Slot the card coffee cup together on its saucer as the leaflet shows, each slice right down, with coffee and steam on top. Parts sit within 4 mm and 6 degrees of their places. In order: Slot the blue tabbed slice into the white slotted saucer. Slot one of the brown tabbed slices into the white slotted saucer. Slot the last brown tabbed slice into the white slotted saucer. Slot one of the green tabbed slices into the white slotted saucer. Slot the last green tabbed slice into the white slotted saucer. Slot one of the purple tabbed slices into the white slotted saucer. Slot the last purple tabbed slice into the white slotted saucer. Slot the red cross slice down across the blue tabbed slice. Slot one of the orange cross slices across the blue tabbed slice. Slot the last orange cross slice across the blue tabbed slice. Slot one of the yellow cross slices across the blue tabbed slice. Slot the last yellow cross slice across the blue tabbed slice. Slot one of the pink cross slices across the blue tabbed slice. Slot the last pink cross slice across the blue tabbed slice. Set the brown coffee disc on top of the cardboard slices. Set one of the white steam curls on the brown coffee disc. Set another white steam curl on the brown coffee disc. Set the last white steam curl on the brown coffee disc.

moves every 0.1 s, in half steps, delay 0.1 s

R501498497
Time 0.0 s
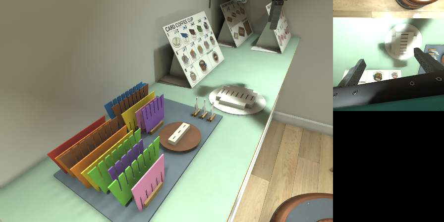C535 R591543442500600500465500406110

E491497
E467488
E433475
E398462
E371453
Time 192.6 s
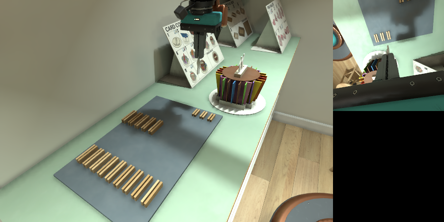C535 R523551408500600500417500556002

R610456566
R622478574500498500500
R627492578
R628496580
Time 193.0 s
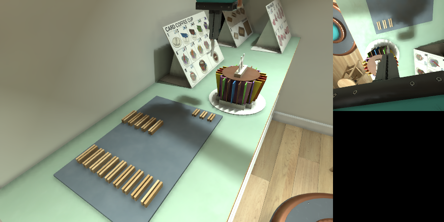C535 R538544418500600499417500556002

R630498580502498499500
R628502578
R623514575
R613532567
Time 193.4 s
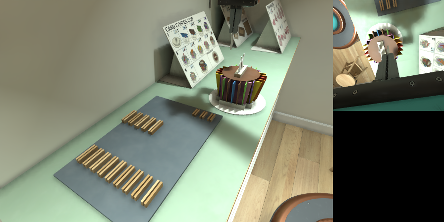C535 R558544430499600499416500555002

R586560551
R557586532
R530594516
R515588505
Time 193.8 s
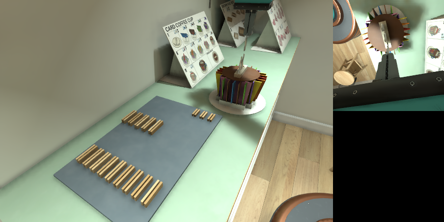C535 R570553438500600499416500555002

R506558498
R503532498
hold
hold
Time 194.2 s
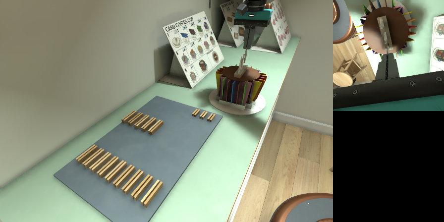C535 R571563439500600500416500555002

hold
hold
R501502497
R499508496
R499516496
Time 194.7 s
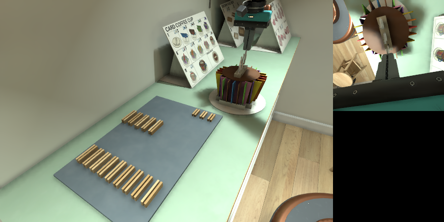C535 R571563439500600500416500555002

R499520496
R501524497
R501528497
R501522497
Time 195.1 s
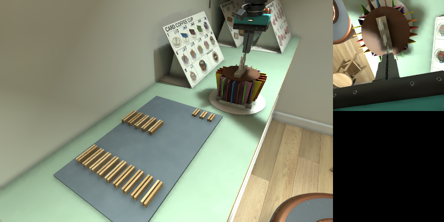C535 R571567438500600500416500555002

hold
hold
hold
R502500499500498500515
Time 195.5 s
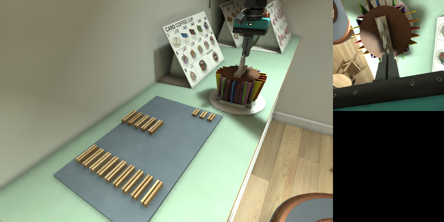C535 R571569438500600500416500555002

R502500499500498500512
hold
hold
R502492496
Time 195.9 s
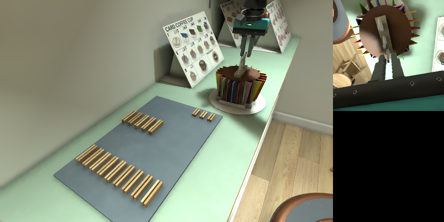C535 R571569439500600500416500554014

R501464497
R502432496
R504406495
R512396490
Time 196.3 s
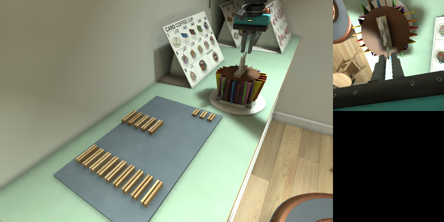C535 R571562438500600500416500554014

R538412474
R565432456500500500540
R589460438500500500540
R598478430500500500536
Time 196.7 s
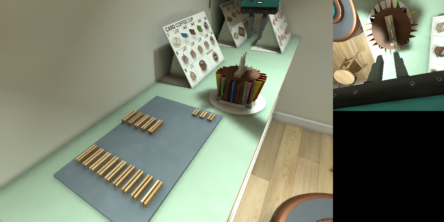C535 R579550434500600500416500554046

R589492436
R574496448
R548496467
R526498481
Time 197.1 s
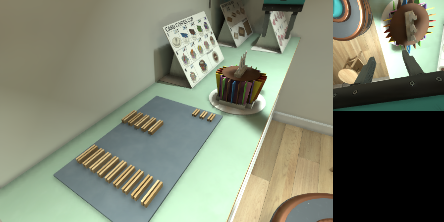C535 R591550425500600500416500554060

hold
hold
hold
hold
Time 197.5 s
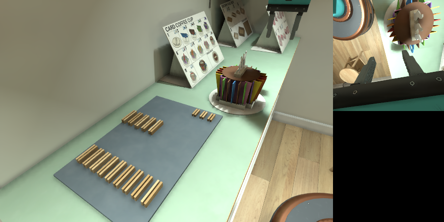C535 R592550425500600500416500554060

hold
hold
hold
hold
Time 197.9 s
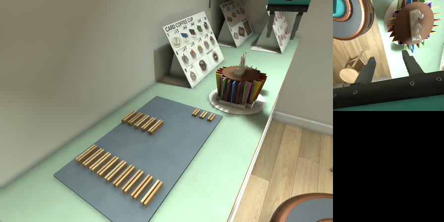C535 R592550425500600500416500554060

hold
hold
hold
hold
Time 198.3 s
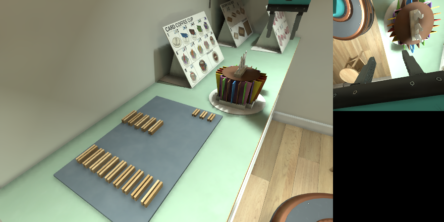C535 R592550425500600500416500554060

done
